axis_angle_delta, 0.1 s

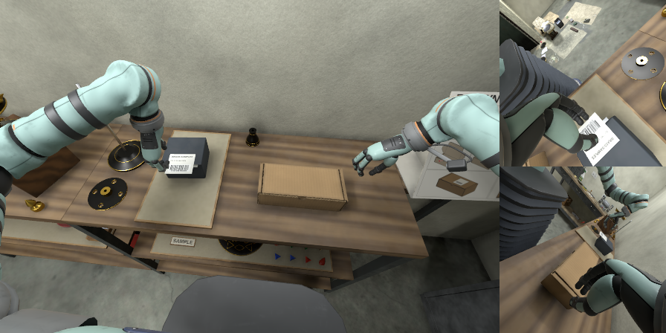R 439 -251 132, 0 0 -100, 0 100 0, 14, tips 12 26 104, 18 52 105, 4 53 105. L 431 271 147, 48 5 -88, 87 8 48, 26, tips 13 -20 104, 18 -59 105, 3 -59 105. Base. Head 6 50. Camera 102 7 577, 59 7 -81, 10 -99 -1

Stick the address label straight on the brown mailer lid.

right position: 0.0 0.0 0.0; gripper: 1.4; thumb: 0.0 0.0 0.0; index: 0.0 0.0 0.0; middle: 0.0 0.0 0.0
left position: -0.9 0.0 -2.5; rotation: -0.28 0.52 0.81 0.1; gripper: 2.6; thumb: 0.0 0.0 0.0; index: 0.0 0.0 0.0; middle: 0.0 0.0 0.0
base: 0.0 0.0 0.0
